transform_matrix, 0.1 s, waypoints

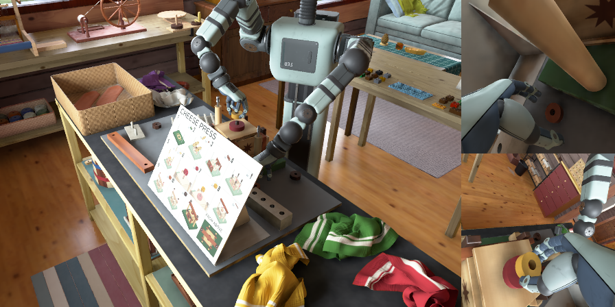R 459 -120 1008, 0 0 -100, 6 100 0, 30, tips 12 16 104, 20 60 105, 5 58 105, -8 36 47. L 617 26 868, 2 0 -100, -60 80 -1, 66, tips 13 1 105, 20 -79 105, 5 -78 105, -8 -34 56. Base. Camera 1566 372 1633, -76 -35 -55, -42 91 0
right matrix: -0.998 0.063 -0.001 0.459 0.063 0.998 0.002 -0.120 0.001 0.002 -1.000 1.008; gripper: 0.030; thumb: 0.012 0.016 0.104; index: 0.020 0.060 0.105; middle: 0.005 0.058 0.105; ring: -0.008 0.036 0.047
left matrix: -0.801 -0.598 0.015 0.617 -0.599 0.801 -0.002 0.026 -0.011 -0.011 -1.000 0.868; gripper: 0.066; thumb: 0.013 0.001 0.105; index: 0.020 -0.079 0.105; middle: 0.005 -0.078 0.105; ring: -0.008 -0.034 0.056
base: 0.000 0.000 0.000

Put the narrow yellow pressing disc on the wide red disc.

right matrix: -0.998 0.063 -0.001 0.467 0.063 0.998 0.001 -0.116 0.001 0.001 -1.000 0.998; gripper: 0.016; thumb: 0.013 0.031 0.102; index: 0.019 0.052 0.104; middle: 0.005 0.052 0.103; ring: -0.008 0.035 0.048
left matrix: -0.794 -0.608 0.011 0.617 -0.608 0.794 -0.005 0.027 -0.006 -0.010 -1.000 0.869; gripper: 0.067; thumb: 0.013 0.001 0.104; index: 0.020 -0.078 0.106; middle: 0.005 -0.079 0.105
base: 0.000 -0.001 0.000
